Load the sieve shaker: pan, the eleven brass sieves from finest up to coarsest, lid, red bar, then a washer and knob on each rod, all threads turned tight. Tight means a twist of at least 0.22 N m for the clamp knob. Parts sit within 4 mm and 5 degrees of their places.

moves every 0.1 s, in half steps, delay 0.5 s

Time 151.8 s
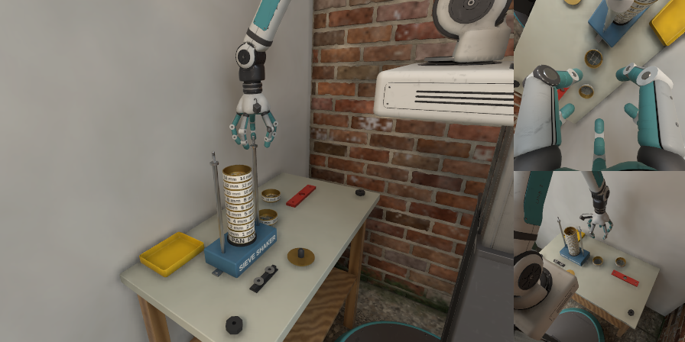C521 R497566479501600499432501573089t500447646i550483646m531543646r469542646l450484646e549422446

R523588556501490501500
R523590556500492500500
R523590556501492499500
R522588555503492500500
R519576546501492501500
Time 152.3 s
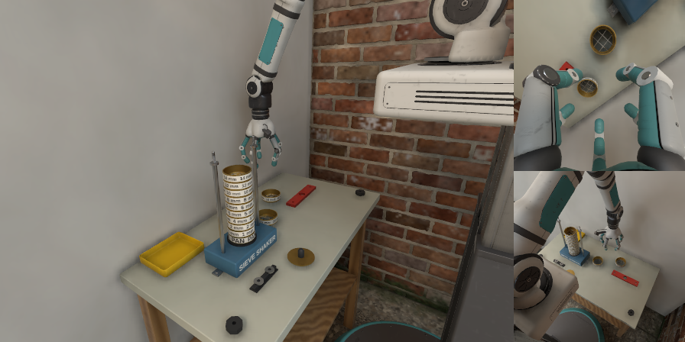C521 R502590496500600500425500566089t500447646i550483646m531543646r469542646l450484646e544441462

R516562535501494501500
R510544521
R504528510
hold
R501502499
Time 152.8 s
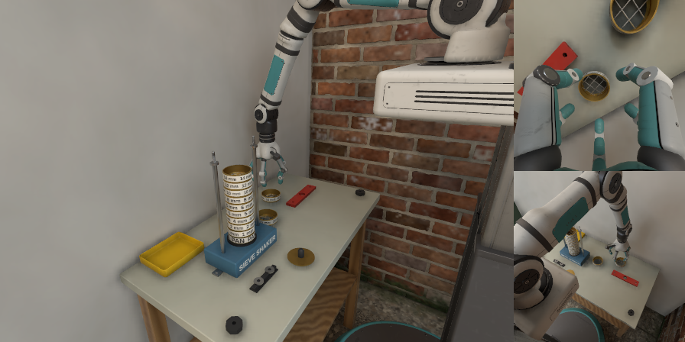C521 R508613511501600499420501560089t500447646i550483646m531543646r469542646l450484646e545463473

hold
hold
hold
hold
hold
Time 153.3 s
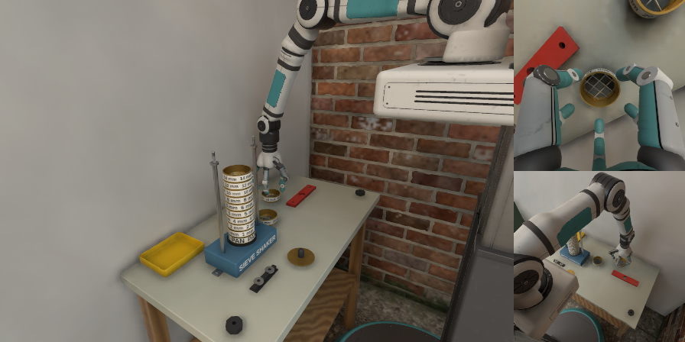C521 R509620514500600500419500559089t500447646i550483646m531543646r469542646l450484646e545470475

R501498499
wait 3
R500508500
R500518500t500502500i498501500m499499500r501499500l501500500
R501528499t500505500i495502500m497496500r503496500l505501500
R501532499i492503500l508502500
R501528499t500505500i495502500m497496500r503496500l505501500
R500518500t500505500i495501500m497496500r503496500l504501500
R500508500t500505500i496501500r503496500l504501500
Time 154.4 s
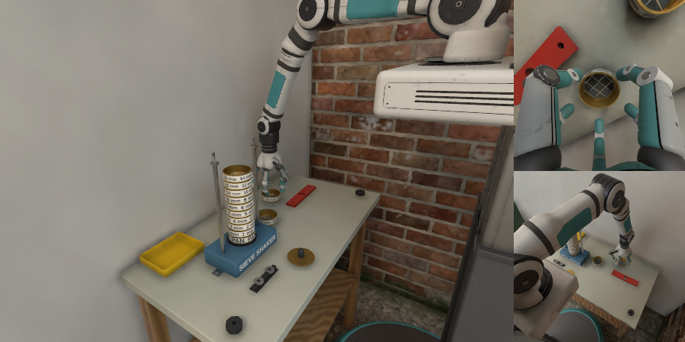C521 R509622514500600500419500559089t500447646i550483646m531543646r469542646l450484646e545472475

Rt500501500i499500500m499500500r500499500l500501500
Rt500503499i495502499m497496499r503496499l504502499
R503496500t500506499i490503498m494492498r506492498l509503498
R503484500t500508498i488504497m493490497r508490497l512504497
R503470500
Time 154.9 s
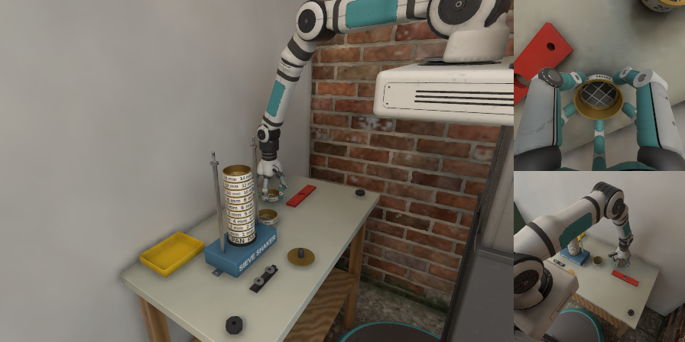C521 R508629514500600500419500559075t500455647i543486647m527537646r473537646l456486646e544479475

R501458499
R501456499
R500470500
Rl511503498
R503498500
hold
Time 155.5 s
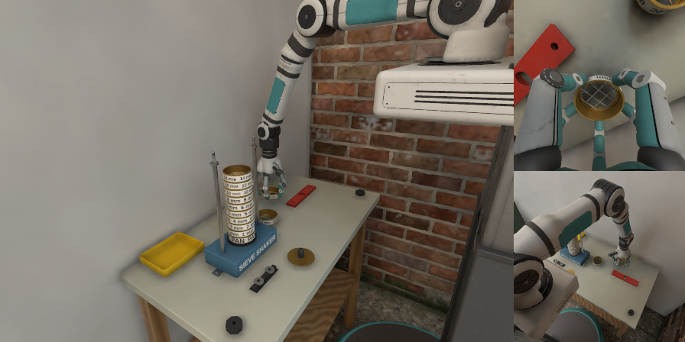C521 R508624514500600500419500559072t500456646i542486646m526536646r474536646l458486646e545473475

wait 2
R500488497
R497476494
R489460483500502500500
R478448468500504500500
R468434452500506500500
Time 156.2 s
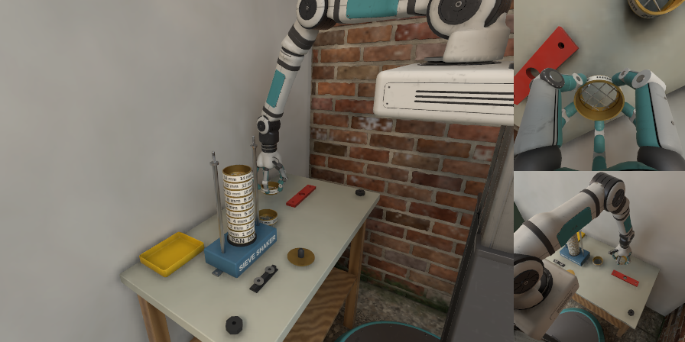C521 R508620514500600500419500559072t500456646i542486646m526536646r474536646l458486646e545470475

R461424442500508500500
R458420440500510500500
R457420438500510500500
R457422438497508500500
R458422437497508500500
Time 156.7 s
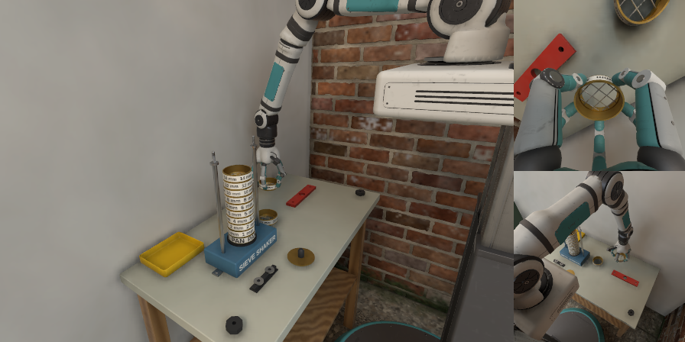C521 R505611509500600500421500561072t500456646i542486646m526536646r474536646l458486646e543460470

R460422438500508500500
R461420437500508500500
R461422434499508501500
R463422432499508501500
R467424431499506499500
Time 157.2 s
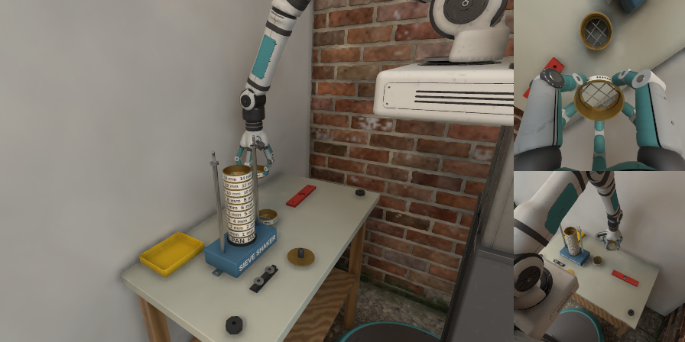C521 R493591493500600500426500567072t500456646i542486646m526536646r474536646l458486646e540442457

R468424430499504499500
R475428425
R479430421
R488434415
R495438411499496501500
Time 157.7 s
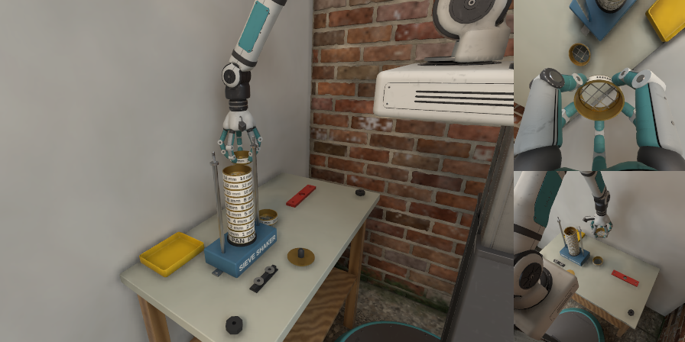C521 R482570475500600501431499572072t500456646i542486646m526536646r474536646l458486646e541428443

R506448408499492501500
R517462408500488500500
R526486419500484500500
R530510435499482499500
R531542454499484499500
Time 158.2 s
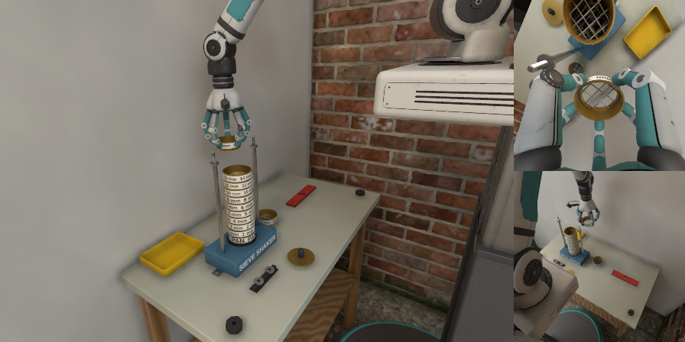C521 R476552453500600500432500573072t500456646i542486646m526536646r474536646l458486646e546417429

R525562471499486501500
R517560486499490501500
R511548494t500505499i492503498m495494499r505493498l508502498
R507532499t500502500i497501500m498498500r502498500l503501500
R506522500500500500500t500499500i501500500m500501500r500501500l499500500
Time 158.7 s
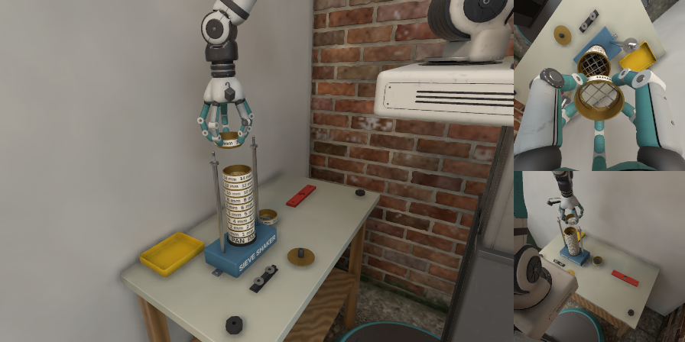C521 R481548432500600501423500563072t500456646i542486646m526536646r474536646l458486646e550412420

R503514500
R503508500t500499500i501500500m501501500r500501500l499500500
R501502501t500499500i501500500r499501500
Rt500497500i503499500m502502500r498502500l497499500
Rt500495500i506498500m503504500r497504500l495498500
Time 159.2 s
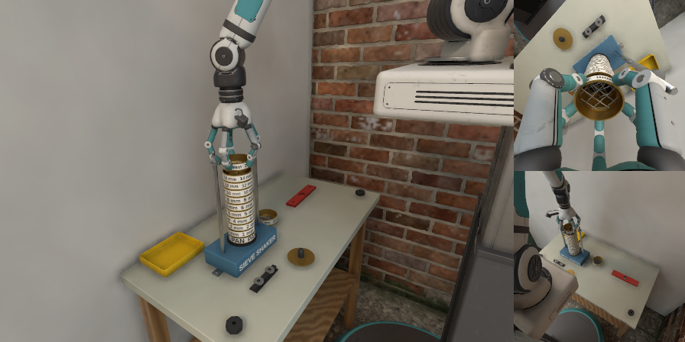C521 R484562429500600500419500559074t500455647i542486647m527536646r473537647l457486647e544417420

Ri505498500
Rt500497500
hold
R504498501
hold
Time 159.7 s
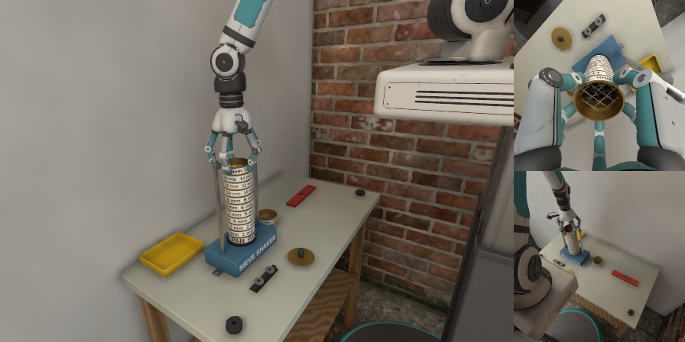C521 R484564429500600500419500559079t500453646i545486647m528538646r472539647l455485647e543418420

R504498501
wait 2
R503486500t500498500i502500500m501502500r499501500l498500500
R504472501
R511456508500508500500
R520448517500516500500r499501500
R529448528500524500500
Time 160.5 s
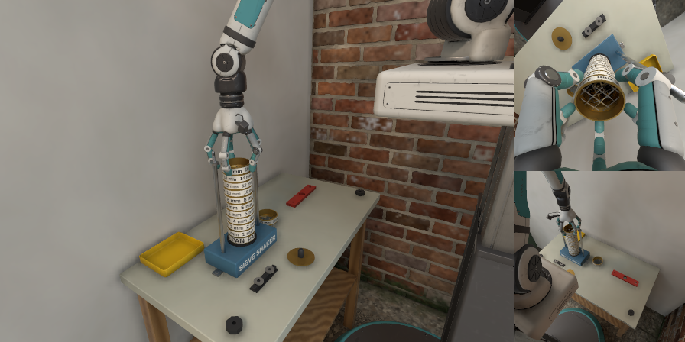C521 R484564429500600500419500559086t500449646i549484647m530541646r470541646l451484647e543418420

R532452539500528500500
R536456560500528500500
R538460579500526500500
R533478594500520500500
R526500602500512500500
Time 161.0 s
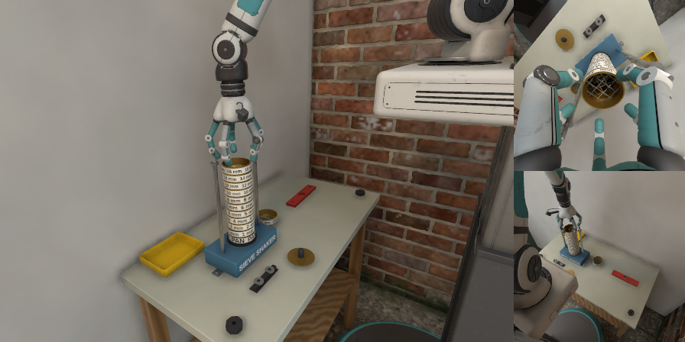C521 R486555432500600500424500565089t500447646i550484647m531543646r469542646l450484647e551411421

R521530596501502499500
R519556583501494499500
R519578566501486499500
R520590551500480500500
R520598534501478501500
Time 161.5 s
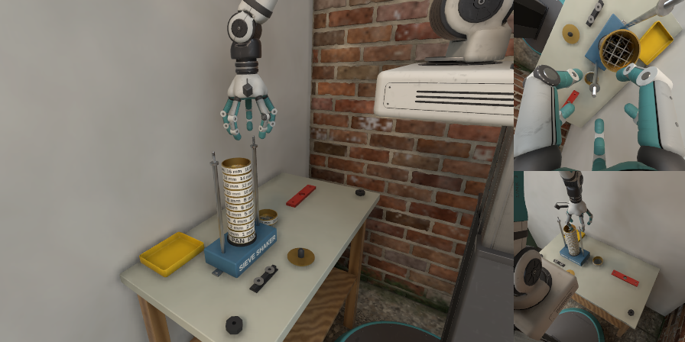C521 R495546451499600500440500580089t500447646i550484647m531543646r469543646l450484647e558408429

R520602525501478501500
R517604514501478501500
R514606508501482501500
R511606503501486501500
R508606500501490501500
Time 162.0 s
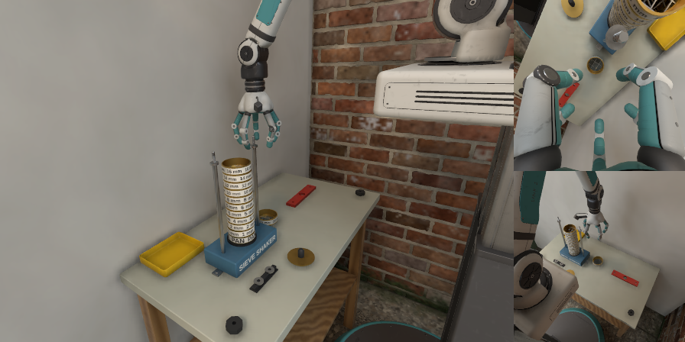C521 R499565470501600499433501574090t500447646i550484647m531543646r469543646l450484647e549420443

R508606497500494500500
R506602494500496500500
R504588496
R504572496501498501500
R503548497
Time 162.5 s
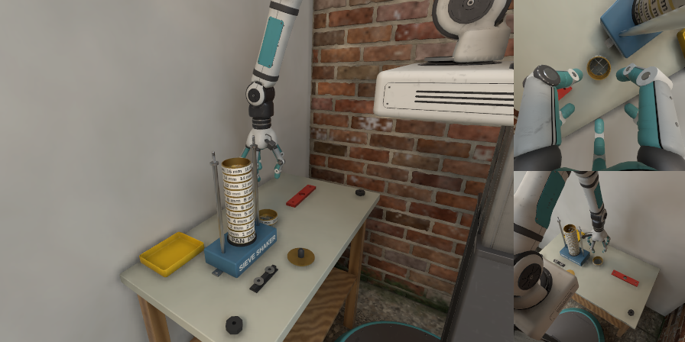C521 R502594473500600500421500562090t500447646i550484647m531543646r469543646l450484647e537440452

R501528499
R503512500
hold
hold
hold
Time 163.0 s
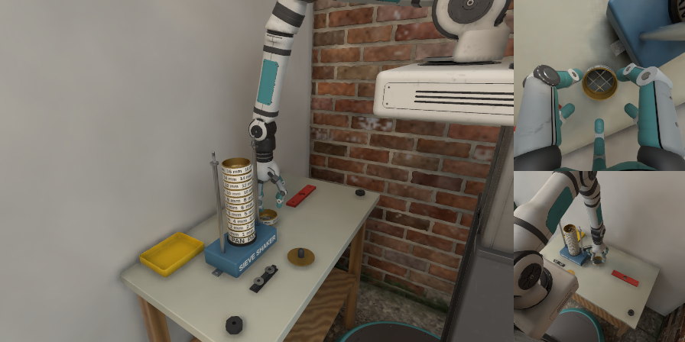C521 R503618472501600500419501559090t500447646i550484647m531543646r469543646l450484647e531459455

R500508500
R499518501t500502500i498500500m499499500r501499500l502500500
R500528500t500505500i495501500m497496500r503496500l505501500
R501532501m495493500
R503528500t500505500i495502500m497496500r503496500l505501500
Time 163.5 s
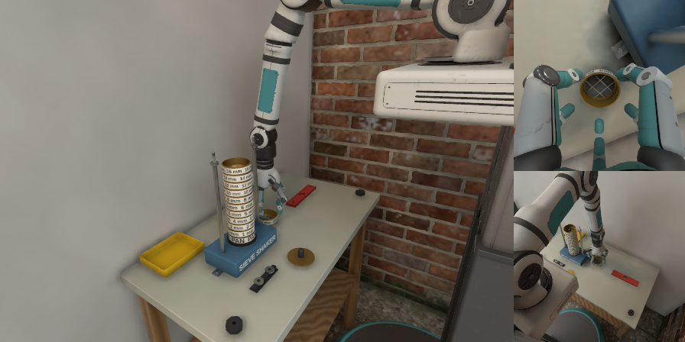C521 R503620472500600500419500559090t500447646i550484647m531543646r469543646l450484647e531461455

R503518500t500505500i495502500m497496500r503496500l505502500
R503508500t500505500i495502500m498497500r503496500l505502500
Rt500501500i498501500m499498500r501498500l502501500
Rt500504499i494502499m496494499r504495499l506502499
R503496500t500507498i489503497m493490497r507491497l511503497
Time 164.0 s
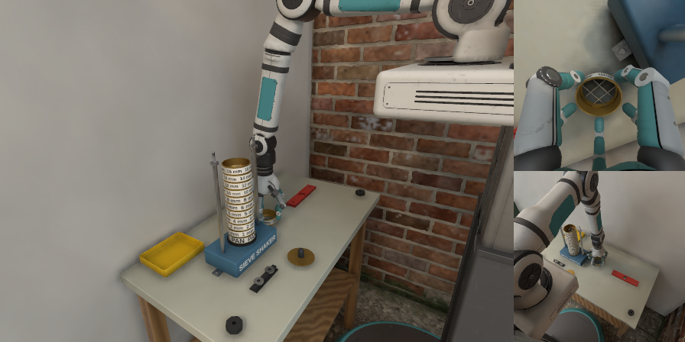C521 R503628472501600500419500559079t500452646i546485647m528538646r471539646l454485647e530468456

R503484500t500509498i488504497m492489497r508489497l512504497
R501468501r507490497
R501458501i489504497m493491497
R503458500
R503472500
hold
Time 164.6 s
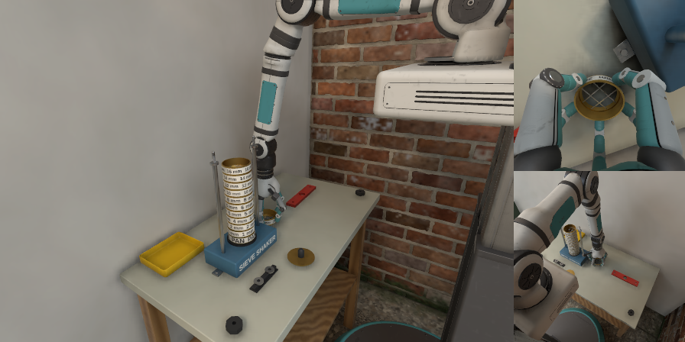C521 R503628472500600500419500559072t500456646i542486647m526536646r474536646l458486646e530468456

hold
hold
hold
hold
R500486500499498501500
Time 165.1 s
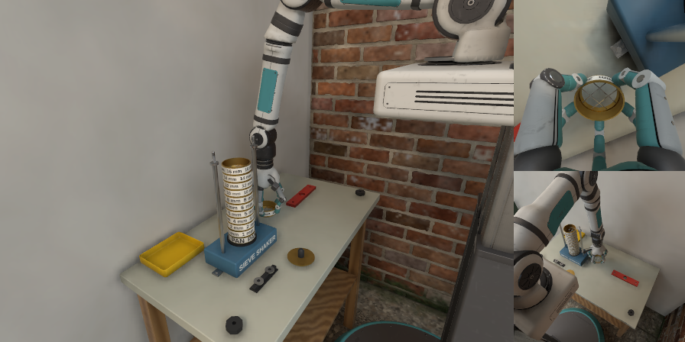C521 R503620472500600500419500559072t500456646i542487646m526536646r474536646l458486646e531461455

R499470501499496501500
R490444502500488500500
R482424502500480500500
R473408502500472500500
R473400502500470500500
R469396500500470500500
R467396499500472500500
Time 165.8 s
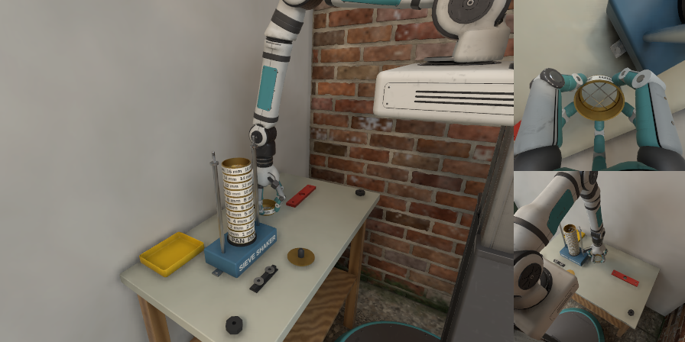C521 R502616472500600500418500557072t500456646i542487646m526536646r474536646l458486646e532456454

R465398493500476500500
R463400489499482499500
R462402482499488499500
R460402475500492500500
R463406466500500500500
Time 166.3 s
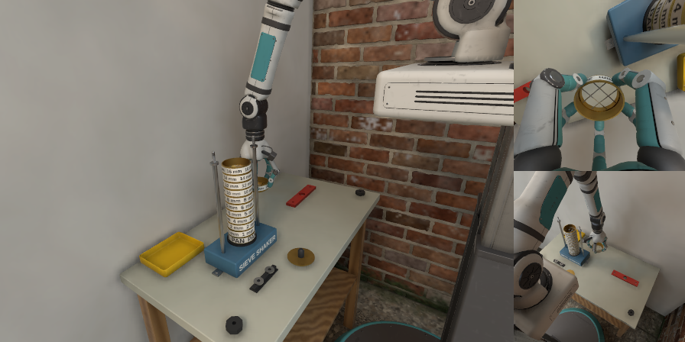C521 R494591472500600500406500535072t500456646i542487646m526536646r474536646l458486646e537437448

R463410458500506500500
R467416445500512500500
R474424432500518500500
R488438418499524501500
R498454408499528501500i489503497m492491497r505489497l512505497
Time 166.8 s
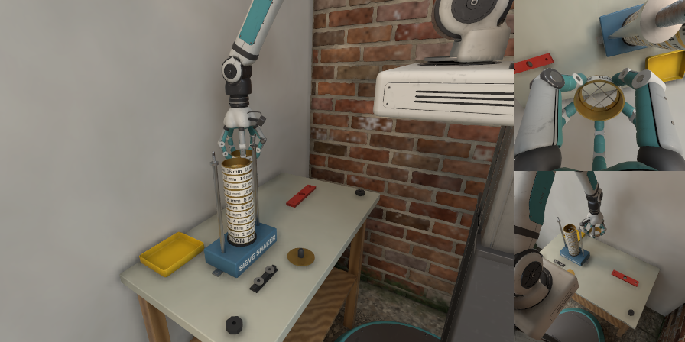C521 R484565467500600500402500522072t500456646i542487646m526536646r474536646l458486646e544423438

R512476405500532500500
R525500409499532499500
R533526429497526500500
R533544452499518501500
R528548474500510500500
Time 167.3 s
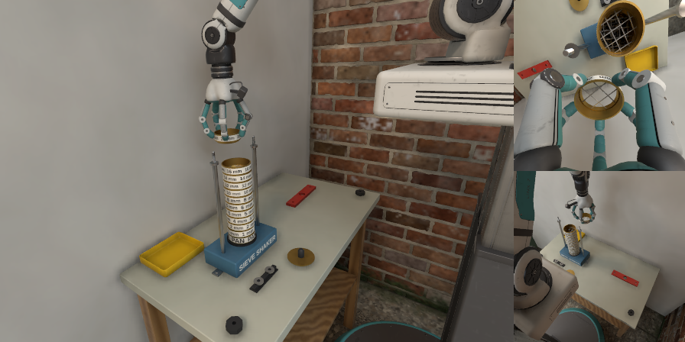C521 R476546449500600501407500537072t500456646i541487646m526535646r474537646l458485646e550413426

R517544489500504500500t500506498i492502498m495493498r503492498l509505497
R508532497t500502499i497501499m498498499r501497499l503502499
R506522500t500499500i501500500m500501500r500501500l499500500
R504512501
R504508501t500499500i501500500m501500500r500501500
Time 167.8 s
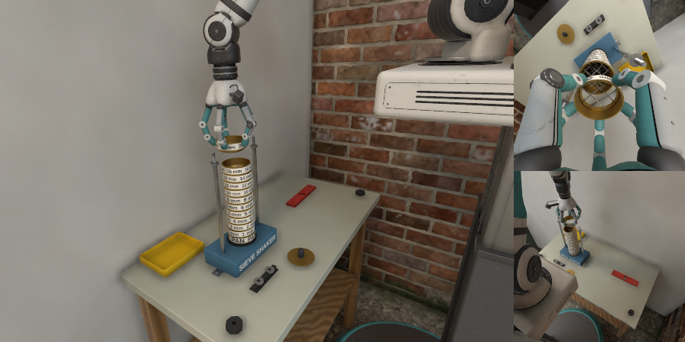C521 R483551430500600500418500558072t500456646i541487646m526535646r474536646l458485646e549412419

R503504500t500499500m501501500r499500500l499500500
Rt500497500i503499500m502502500r498502500l497499500
Rt500495500i506498500m504505500r496504500l494498500
Rm503504500l495499500
Rt500497500r498502500l497500500
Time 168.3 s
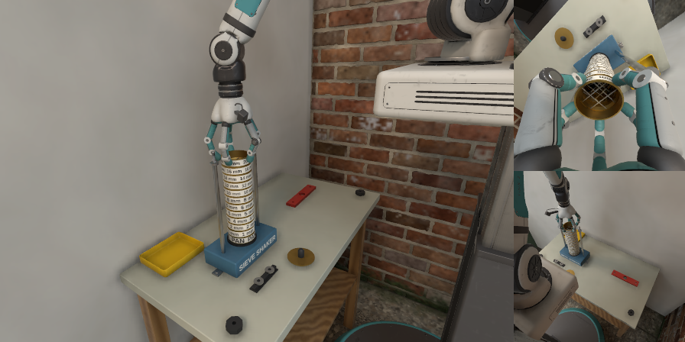C521 R484558429500600500419500558075t500455646i543486646m526537646r473538646l456485647e546415420

R503496500t500502500i498500500m499499500r501498500l502501500
R501486501t500502500m498498500
R506474500t500505499i492502499m495494499r505494499l508503499
R516464496500498500500t500501500i499500500m499499500r501499500l502501500
R531464486500494500500t500502500i497501500m498498500r502497500l503501500
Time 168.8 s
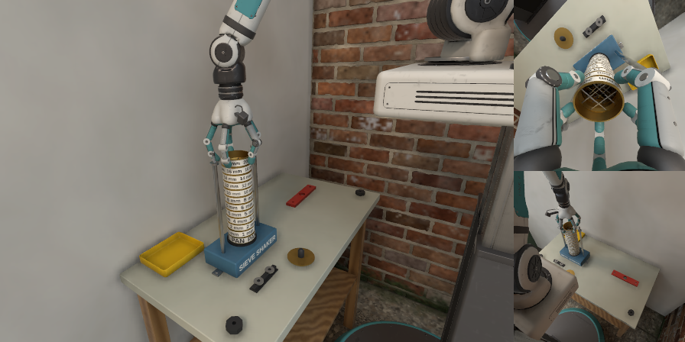C521 R484559429500600500419500558085t500450646i548485646m530541646r470541646l451484647e546416420

R555470473500486500500t500506500i493502499m496494499r504494499l507502499
R579484462500480500500t500502501i498501501m499498501r501498501l502501501
R586504461500480500500t500504501i496501501m498496501r502497501l504502501
R585526465499484499500t500505501i495502501m497496501r503496501l505502501
R575556475t500509500i491503500m495493500r506493500l509503500
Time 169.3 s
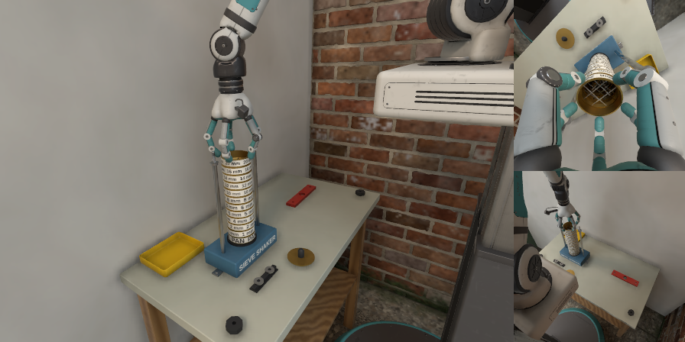C521 R485554428500600500418500557077t500453646i544486646m527537646r473538646l456486646e551411419

R563580484t500511500i489504500m493491500r507491500l511503500
R552594492500504500500t500511500i489504500m493490500r507490500l512504500
R542600500500508500500t500508500i495502500m494491500r506491500l506502500
R537602502500510500500t500506500i495502500m497496500r503495500l506502500
R534604502499510501500t500502499i497501499m499498499r502498499l504501499
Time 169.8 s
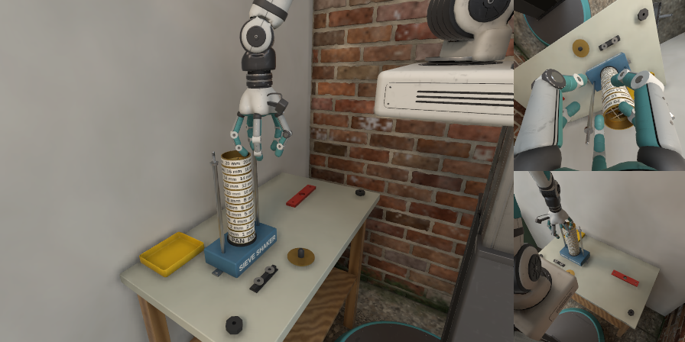C521 R505555419500600500410500544064t500459647i538488647m524532647r476533647l462488647e557406415

R531604503499510501500t500506498i491503497m496495497r504495497l509503497
R531604505500510500500t500501500i499500500m499500500r501499500l501500500
R528602505501510501500t500503499i496501499m497497499r503496499l504501498
R530600504501510501500t500505498i494502497m496494497r504494497l507502497
R525588503499510501500t500500501i501499501m501501501r499501501l498499501
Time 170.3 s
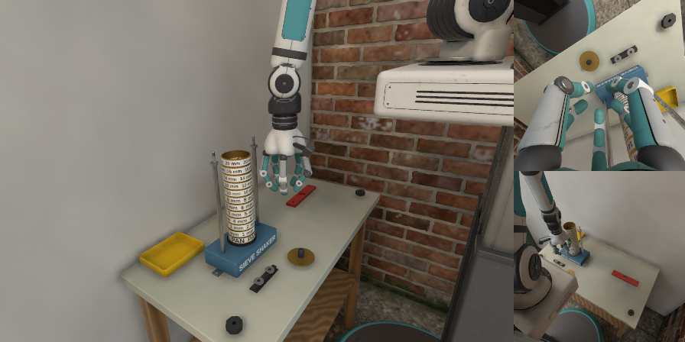C521 R517581418501600500413500549037t500473647i527492647m516521647r484521647l474492647e539422416

R520572503499508501500l496499502
R513550501
R507530501
R503512500t500499500i501500500
hold
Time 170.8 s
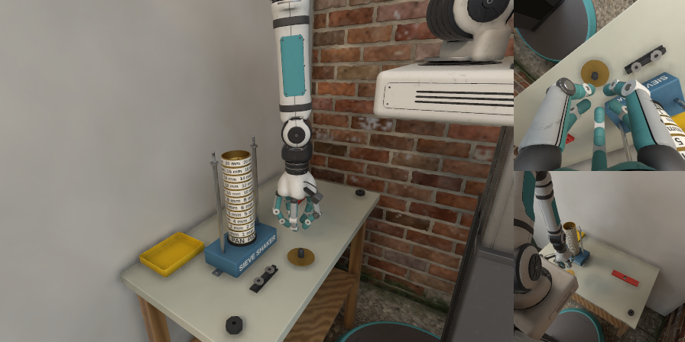C521 R524609419501600500418500557025t500478645i519494644m512517644r488516644l482494644e524447419

hold
hold
R500508500
R500518500
R500528500
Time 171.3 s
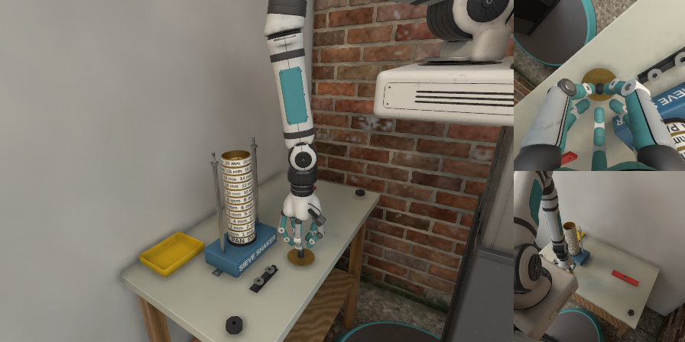C521 R526619419500600500419500559034t500475647i523492647m515520647r486520647l476492647e521455420

R503534500t500502500i499501500m499499500r501498500l502501500
R503528500t500506500i495502500m497496500r503495500l505502500
R503518500t500509500i492503500m495493500r505493500l508503500
Rt500511500i490503500m494491500r507491500l510503500
Rt500506500i495501500m497495500r504495500l506502500
Ri495502499m496495499r503496499l506502499
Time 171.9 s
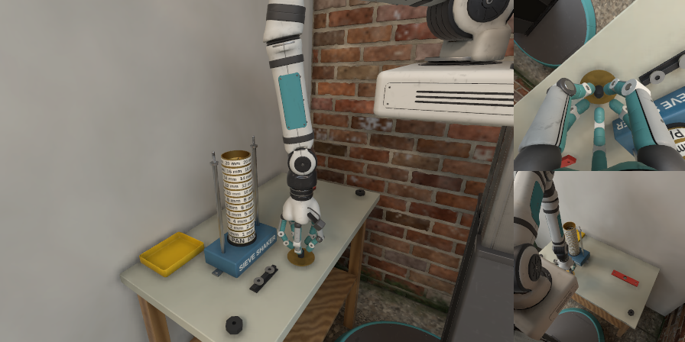C521 R526624419500600500419500559034t500475647i524492646m515520647r486520647l476492647e519461420

Rt500504497i496501497m497497497r503495496l505501497
Rt500508495i491503494m494492494r506490493l510503494
Rt500511494i488504493m492490492r508488491l513504492
Rt500508496i491503495m494492495r506490494l510503494
R503496500
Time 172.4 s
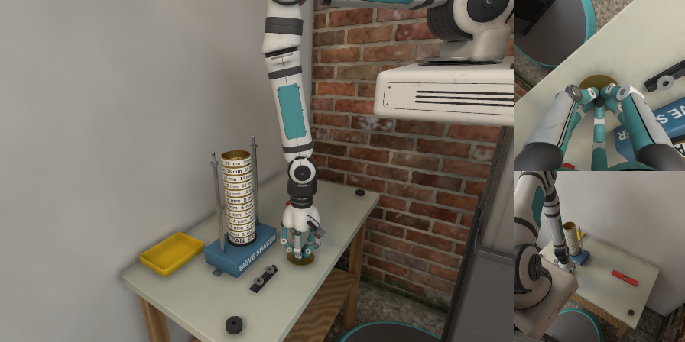C521 R526628419500600500419500559015t500485648i515495647m510513647r491513648l485495648e519463420

R503484500
R501470501
R501460501
R503458500r506489494l510503494
R503472500t500509495i490503494m493491494r507488492l512504493
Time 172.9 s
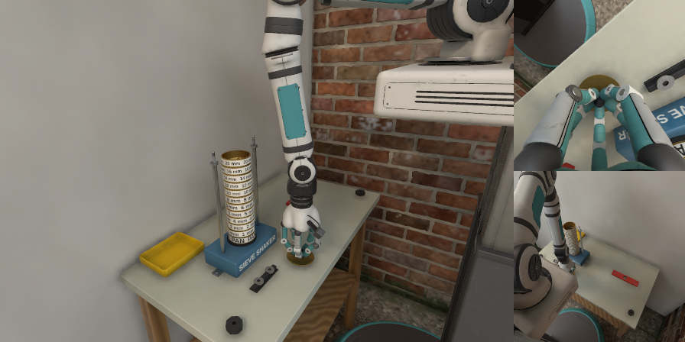C521 R526628419500600500419500559013t500486647i514496646m509512646r492512647l486496646e519463420

R503488500t500511494i488504494m492490493r508487491l513504492
Ri488504493m492489492l514504491
hold
Rr508487491
hold
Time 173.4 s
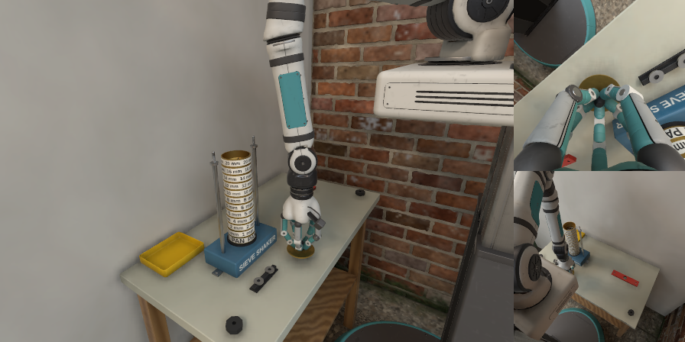C521 R526620419500600500419500559013t500486647i514496646m509512646r491512647l486496646e521455420

R501492501
R501482501
R497460500
R493436501
R486414503
R483402503500498500500
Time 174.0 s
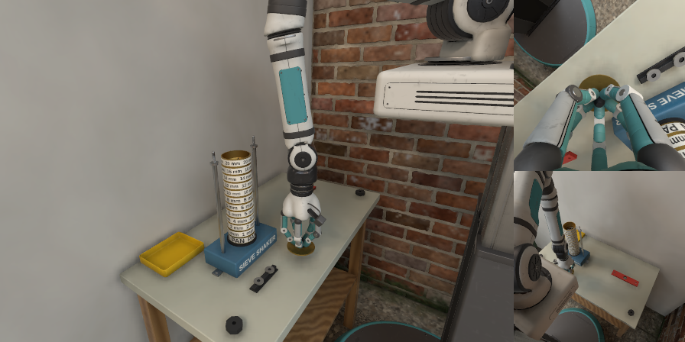C521 R526619419500600500419500559012t500486647i514496646m509512646r492512646l486496646e521454420

R480396503
R480396503500498500500
R480396503
R479396504500498500500
R479396504
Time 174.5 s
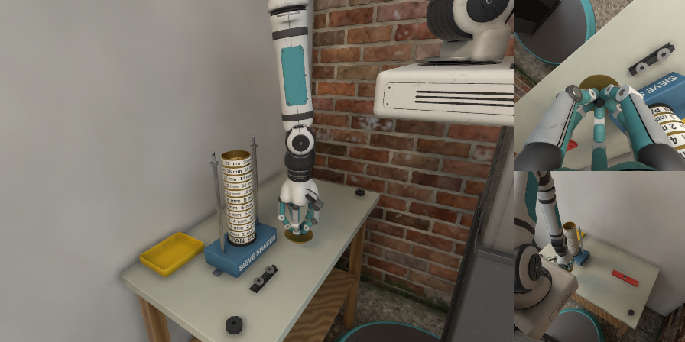C521 R523604419500600500419500559012t500486647i514496646m509512646r492512646l486496646e529437419

R477396506
R475398506
R468398507500498500500
R458408512
R446422515
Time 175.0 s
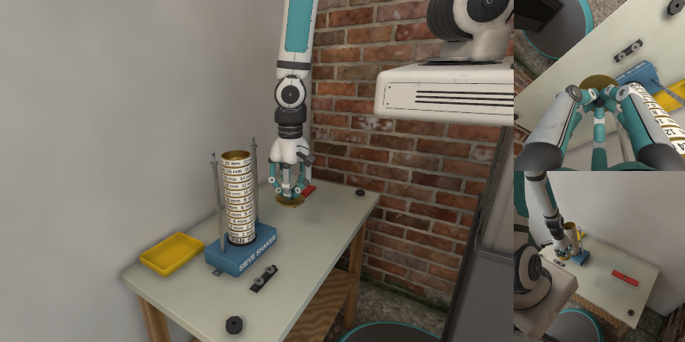C521 R517576420499600500418499557012t500486647i514496646m509512646r492512646l486496646e548414417

R432444520500502497500
R417470525499504499500
R414494528500504500500t500512493i488503493m493490493r508486491l513505492
R425508525
R446516518501502501500
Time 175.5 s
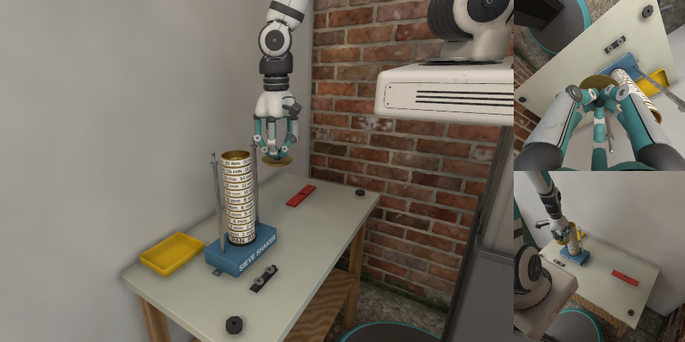C521 R508550422499600500417499556012t500486647i514496646m509512646r492512646l486496646e564402416

R470520510
R490522504t500506497i494502497m496495497r504493496l507502497
R500520503t500499500i499500500m500499500r500499500l501500500
R503516503i501500500m500501500r500501500l499500500
R503510500m500501500
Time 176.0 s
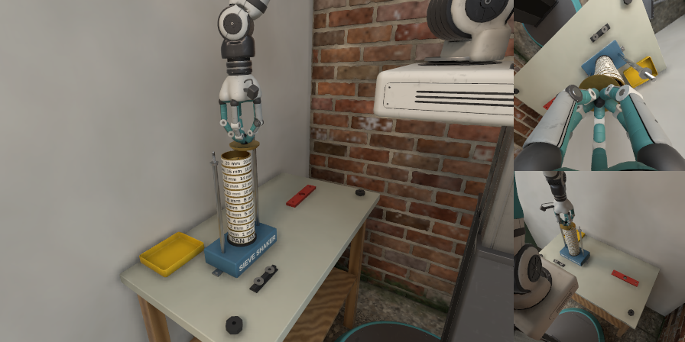C521 R487546428501600500419501558012t500486646i513496646m509512646r492512646l486496646e554409418

R503506500t500500499i501500499m500501499r500500499l499500499
Rt500499499m501501499r499500499
R504500501500498500500t500495500i505498500m503504500r497504500l495498500
Rt500493500i506498500m504505500r496505499
R503492500500498500500t500495500i505498501m503503501r497504500
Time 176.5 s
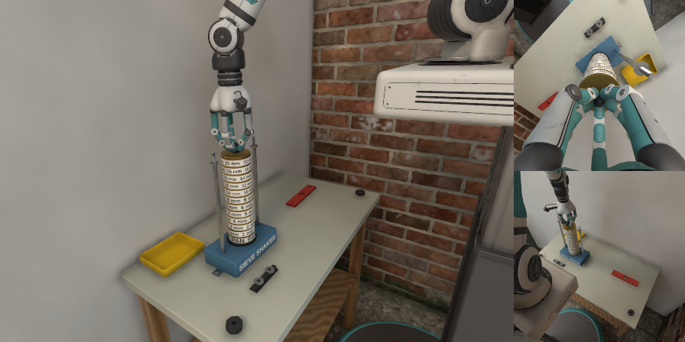C521 R484552429500600500419500559016t500484647i515495646m510513647r491513647l485495647e550412419

R503484500t500498500i502499501m501501501
R503472500r500500501
R503460500
R503458500
R504466501
